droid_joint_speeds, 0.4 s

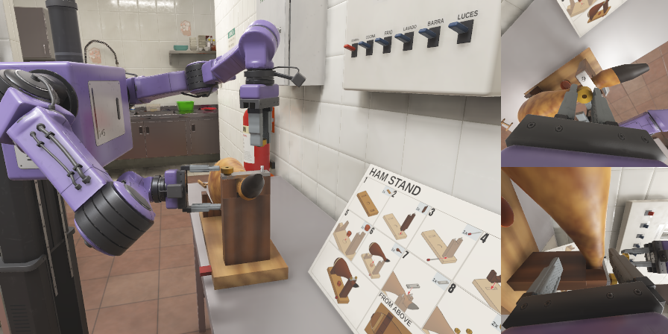R joints 52 33 69 131 -99 134 -52, 396 -57 207, 100 2 -1, 0 16 99, 87. L joints 98 -7 100 58 47 127 -12, 508 -109 338, 1 0 -100, -55 -84 0, 28. Torso joints 818. Base. Camera 460 -861 469, 3 97 -25, 100 -3 -1

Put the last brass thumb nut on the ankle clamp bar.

[0.00, 0.00, 0.00, 0.00, 0.00, 0.00, 0.00, 0.07, -0.10, 0.00, -0.01, 0.00, -0.01, -0.08, 0.03, 0.80, 0.000, 0.000, 0.000, 0.000]
